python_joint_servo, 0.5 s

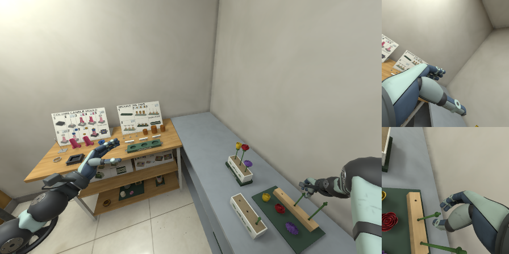R joints 119 19 -35 82 -22 1 7, 550 -511 174, -1 1 -100, 90 -44 -1, 30, tips 13 18 105, 20 60 106, 5 61 105, -9 34 55. L joints 142 119 48 136 10 7 -16, 456 304 460, 56 -82 9, -81 -57 -14, 81, tips 13 10 103, 18 -89 104, 3 -89 105, -11 -90 102. Torso joints 833. Base. Camera 143 9 768, 84 8 -53, 10 -100 0
right.servo_j([2.078, 0.337, -0.615, 1.425, -0.388, 0.022, 0.123])
right.gripper.move(0.030)
right.move_thumb(0.013, 0.018, 0.105)
right.move_index(0.020, 0.060, 0.106)
right.move_middle(0.005, 0.061, 0.105)
right.move_ring(-0.009, 0.034, 0.055)
left.servo_j([2.483, 2.074, 0.836, 2.365, 0.171, 0.121, -0.274])
left.gripper.move(0.081)
left.move_thumb(0.013, 0.010, 0.103)
left.move_index(0.018, -0.089, 0.104)
left.move_middle(0.003, -0.089, 0.105)
left.move_ring(-0.011, -0.090, 0.102)
torso.move(0.833)
base.move(0.000, 0.000, 0.000)

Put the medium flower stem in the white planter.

right.servo_j([1.989, 0.341, -0.600, 1.392, -0.387, 0.078, 0.149])
right.gripper.move(0.012)
right.move_thumb(0.013, 0.027, 0.105)
right.move_index(0.020, 0.049, 0.106)
right.move_middle(0.005, 0.052, 0.105)
left.servo_j([2.482, 2.077, 0.834, 2.366, 0.170, 0.120, -0.278])
torso.move(0.834)
